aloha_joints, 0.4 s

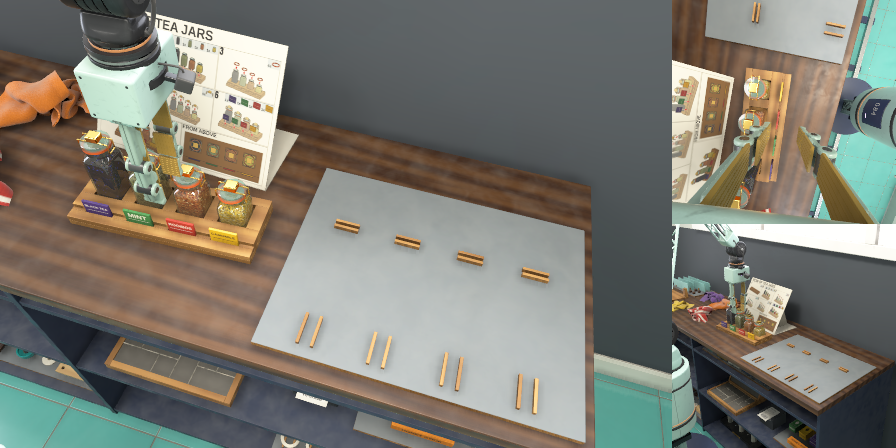R joints -7 11 127 2 42 -88, 539 70 1024, 0 3 -100, -100 -5 0, 53. Torso joints 22. Base. Camera 50 -351 1656, 60 15 -78, 29 -96 4
[-0.119, 0.184, 2.222, 0.039, 0.731, -1.534, 0.30, 0.022, 0.000, 0.000, 0.000]

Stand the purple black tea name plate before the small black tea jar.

[-0.030, 0.179, 2.199, 0.003, 0.761, -1.596, 0.45, 0.022, 0.000, 0.000, 0.000]
